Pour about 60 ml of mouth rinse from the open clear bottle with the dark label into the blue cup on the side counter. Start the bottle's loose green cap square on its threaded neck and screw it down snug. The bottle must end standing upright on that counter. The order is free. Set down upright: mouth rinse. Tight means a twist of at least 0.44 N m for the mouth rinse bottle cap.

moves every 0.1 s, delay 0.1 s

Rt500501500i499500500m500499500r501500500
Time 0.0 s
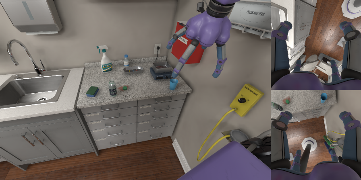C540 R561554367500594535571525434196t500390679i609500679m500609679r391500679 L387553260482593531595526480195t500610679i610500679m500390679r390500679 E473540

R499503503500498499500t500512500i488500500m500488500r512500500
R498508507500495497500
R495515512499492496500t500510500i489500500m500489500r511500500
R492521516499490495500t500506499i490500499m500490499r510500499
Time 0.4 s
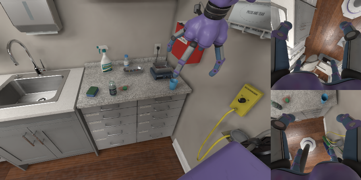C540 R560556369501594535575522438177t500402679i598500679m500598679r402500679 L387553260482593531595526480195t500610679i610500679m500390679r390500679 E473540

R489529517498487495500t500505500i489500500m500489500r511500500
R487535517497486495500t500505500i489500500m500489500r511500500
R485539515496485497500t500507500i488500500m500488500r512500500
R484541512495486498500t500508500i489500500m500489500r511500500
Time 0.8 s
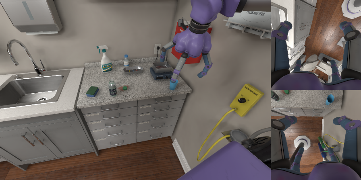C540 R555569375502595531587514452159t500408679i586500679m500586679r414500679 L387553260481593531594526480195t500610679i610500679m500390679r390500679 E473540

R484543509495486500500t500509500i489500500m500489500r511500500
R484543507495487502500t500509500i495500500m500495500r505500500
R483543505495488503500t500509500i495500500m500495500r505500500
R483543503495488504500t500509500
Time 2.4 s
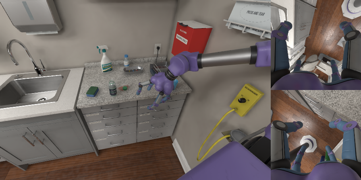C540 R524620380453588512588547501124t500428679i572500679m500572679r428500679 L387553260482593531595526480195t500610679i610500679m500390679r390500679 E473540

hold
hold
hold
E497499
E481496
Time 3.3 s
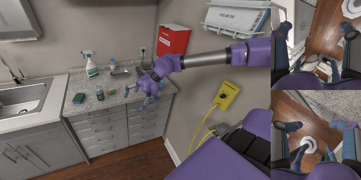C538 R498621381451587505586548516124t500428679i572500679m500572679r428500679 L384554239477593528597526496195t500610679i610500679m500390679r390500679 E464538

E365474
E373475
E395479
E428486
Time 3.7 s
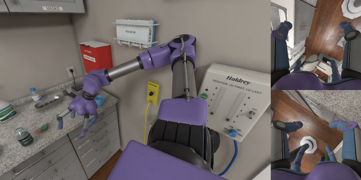C531 R418623352456587477564548560124t500428679i572500679m500572679r428500679 L397556171465593511584526548195t500610679i610500679m500390679r390500679 E431531

hold
hold
hold
hold
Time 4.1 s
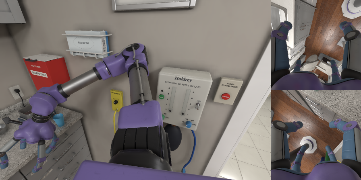C529 R390624327463587467548548574124t500428679i572500679m500572679r428500679 L414557146464593502570526567195t500610679i610500679m500390679r390500679 E417529

hold
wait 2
E508501
E529505
E561512
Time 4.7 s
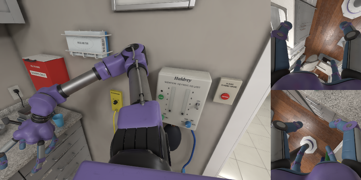C529 R391624328462587468549548573124t500428679i572500679m500572679r428500679 L413557147464593503570526566195t500610679i610500679m500390679r390500679 E418529

E594519
E620524
E634526
E633526
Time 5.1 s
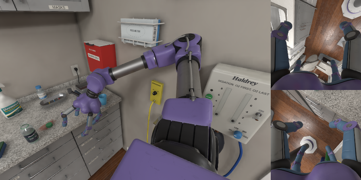C533 R440622366453587485574548548124t500428679i572500679m500572679r428500679 L389556191468593517591526533195t500610679i610500679m500390679r390500679 E441533

E619523
E593518
E557511
hold
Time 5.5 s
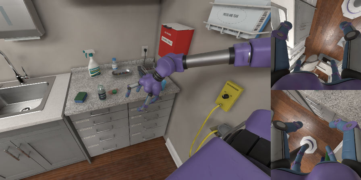C539 R514620381451587510587548507124t500428679i572500679m500572679r428500679 L385553252480593530596526486195t500610679i610500679m500390679r390500679 E470539

hold
hold
hold
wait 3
R499499500
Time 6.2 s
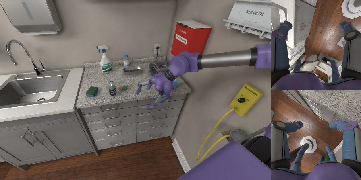C540 R523620380452587513588548502124t500428679i572500679m500572679r428500679 L387553259481593531595526480195t500610679i610500679m500390679r390500679 E473540

R497496501500501502500
R495492502500501504500
R492488502501501507500
R490486502501501508500
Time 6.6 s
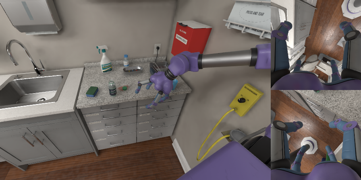C540 R522618381450586513586550501124t500428679i572500679m500572679r428500679 L387553259482593531595526480195t500610679i610500679m500390679r390500679 E473540

R489485501501500508500
R489485502501500507500
R491487501501500507500
R494492501
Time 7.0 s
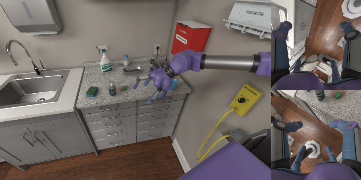C540 R517612381441579515580559501124t500428679i572500679m500572679r428500679 L387553259482593531595526480195t500610679i610500679m500390679r390500679 E473540

R497496501500500503500
hold
hold
hold
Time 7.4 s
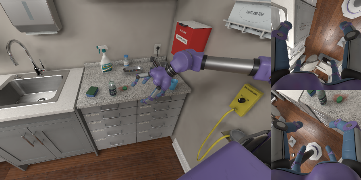C540 R516609382438577515578563501124t500428679i572500679m500572679r428500679 L387553260482593531595525480195t500610679i610500679m500390679r390500679 E473540

R499500500
hold
R500500499
R498499498
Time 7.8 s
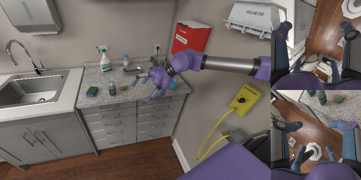C540 R515609382437577515578563501124t500428679i572500679m500572679r428500679 L387553259481593531595526480195t500610679i610500679m500390679r390500679 E473540

R497497496499499501500
R496496495499497502500
R494495494499496503500
R493493492499496504500
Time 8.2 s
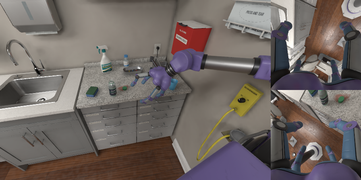C540 R514608380436576513577564502124t500428679i572500679m500572679r428500679 L387553259482593531595526480195t500610679i610500679m500390679r390500679 E473540

R491491491499496504500
R490490490498496505500
R489489490498495505500
R488486490498495506500
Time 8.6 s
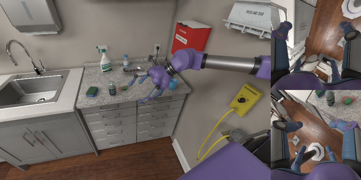C540 R511605376431572508573569505124t500428679i572500679m500572679r428500679 L387553259481593531595526480195t500610679i610500679m500390679r390500679 E473540

R488485490499495507500
R487484491499495508500
R486483491499496508500
R487482493499496508500
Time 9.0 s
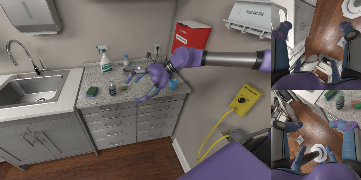C540 R505598372425566501565575509124t500428679i572500679m500572679r428500679 L387553259481593531595526480195t500610679i610500679m500390679r390500679 E473540

R487481494499497509500
R487480496500498509500
R487480497500499508500
R487481498500499508500
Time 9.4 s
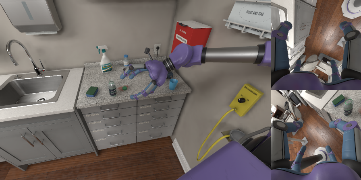C540 R499590369418557497556582510124t500428679i572500679m500572679r428500679 L387553259481593531595526480195t500610679i610500679m500390679r390500679 E473540

R488481500501500508500
R489482502501501508500
R490483503501502507500
R490484505501502507500
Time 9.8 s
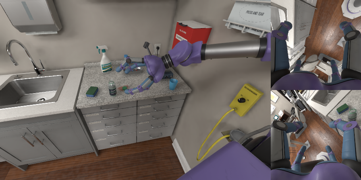C540 R494581369412548498547588511124t500428679i572500679m500572679r428500679 L387553259481593531595526480195t500610679i610500679m500390679r390500679 E473540

R492485506501503506500
R493487507501503505500
R493489506501503504500
R494491506501503504500
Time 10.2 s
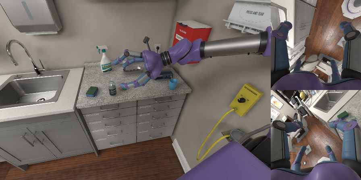C540 R491575371409540502540591511124t500428679i572500679m500572679r428500679 L387553259481593531595526480195t500610679i610500679m500390679r390500679 E473540

R496492506501503504500
R497493506501503503500
R497494505501503502500
R497495504501503501500
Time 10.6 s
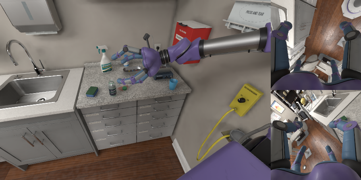C540 R488571374407536506536593510124t500428679i572500679m500572679r428500679 L387553259481593531595526480195t500610679i610500679m500390679r390500679 E473540

R498496504501502501500
R499497503
R499499502
hold
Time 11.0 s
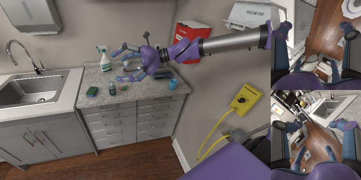C540 R488569375407535509536593510124t500428679i572500679m500572679r428500679 L387553259481593531595526480195t500610679i610500679m500390679r390500679 E473540

hold
hold
hold
R500499501500501501500
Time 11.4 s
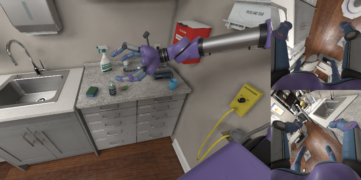C540 R487569376407535509536593510124t500428679i572500679m500572679r428500679 L387553259481593531595526480195t500610679i610500679m500390679r390500679 E473540

R501497506501503502500
R503495513503505502500
R505493520504507503500
R507492527505510504500
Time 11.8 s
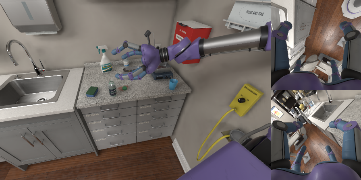C540 R488568379406532515534593511124t500428679i572500679m500572679r428500679 L387553259482593531595526480195t500610679i610500679m500390679r390500679 E473540

R511491533506512504500
R515491537506514504500
R519493541505517504500
R523497542504518503500
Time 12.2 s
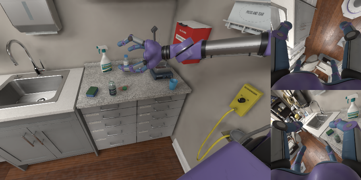C540 R493564394409524534530595513124t500428679i572500679m500572679r428500679 L387553260482593531595526480195t500610679i610500679m500390679r390500679 E473540

R527501542503519501500
R530506540502519499500
R532511536500518498500
R532516531498517496500
